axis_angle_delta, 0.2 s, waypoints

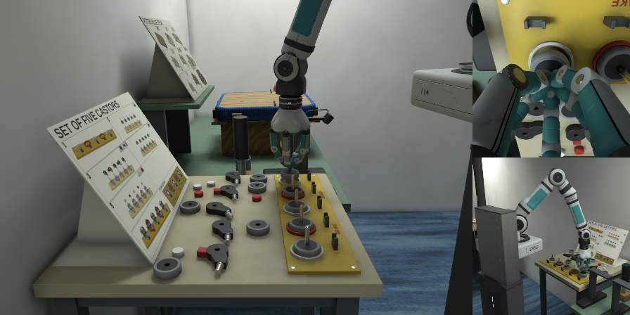R 400 -257 68, 0 0 -100, 90 43 0, 3, tips 0 -10 146, 9 -3 146, 5 7 146, -5 8 146, -10 -3 146. Base. Camera 662 682 399, -12 -94 -31, -99 13 -4

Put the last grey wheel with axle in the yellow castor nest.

position: 0.0 0.0 -1.4; rotation: 0.64 -0.77 0.04 0.5; gripper: 0.0; thumb: 0.0 0.7 -0.4; index: -1.1 0.4 -0.7; middle: -0.7 -1.0 -0.7; ring: 0.5 -0.9 -0.6; little: 1.0 0.4 -0.6
base: 0.0 0.0 0.0
